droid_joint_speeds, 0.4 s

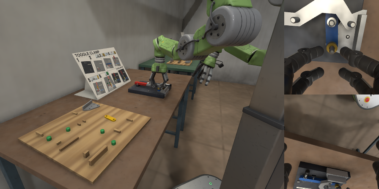R joints -5 -49 65 93 156 122 -8, 371 -97 111, 15 31 -94, -91 42 0, 126, tips 18 -74 147, 18 74 147, -18 74 147, -18 -74 147. L joints -6 -34 88 40 39 -116 90, 451 156 71, 0 0 -100, -70 -71 0, 23, tips 18 19 146, 18 -19 147, -18 -19 146, -18 19 147. Torso joints 796. Base. Camera -330 617 391, 84 -38 -39, -40 -91 1

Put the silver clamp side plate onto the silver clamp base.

[0.00, 0.00, 0.00, 0.00, 0.00, 0.00, 0.00, 0.00, 0.000, 0.000, 0.000, 0.000, 0.000, 0.000, 0.000, 0.000, 0.000, 0.000, 0.000, 0.000, 0.19, -0.05, 0.15, 0.01, 0.09, -0.18, -0.07, 0.82, 0.000, 0.000, 0.000, 0.000, 0.000, 0.000, 0.000, 0.000, 0.000, 0.000, 0.000, 0.000, 0.000, 0.000, 0.000, 0.000]
